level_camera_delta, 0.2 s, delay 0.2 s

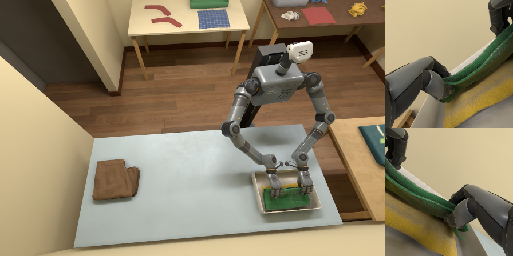R 532 1256 182, 5 82 -57, 7 -57 -82, 6, tips 16 36 122, 24 58 124, 6 59 124, -13 55 121. L 710 1258 197, 6 82 -57, -7 57 82, 5, tips 18 -36 123, 25 -58 124, 6 -58 124, -13 -54 121. Base. Camera 1329, 0 88 47, 100 0 0

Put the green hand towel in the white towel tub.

R499508510504500500494t502506498i500497499m500498499r500500500 L500508510504500501495t500492498i500504499m500504499r500501500 B500500500
